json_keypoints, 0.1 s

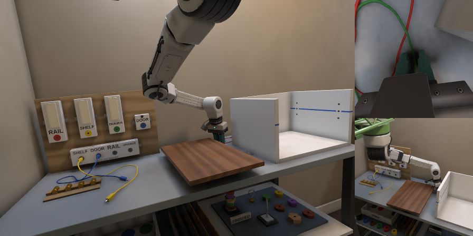R 744 -290 15, 8 -18 -98, -91 -40 0, 19. Base. Camera -5 231 305, 92 -36 -14, -37 -92 -10
{"arm": {"points": [733.9, -268.2, 132.3, 761.6, -282.4, 14.8, 725.7, -298.2, 14.8]}, "base": [0.0, 0.0, 0.000]}

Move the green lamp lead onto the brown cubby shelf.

{"arm": {"points": [733.9, -268.1, 132.4, 752.8, -286.2, 14.9, 734.6, -294.3, 14.9]}}
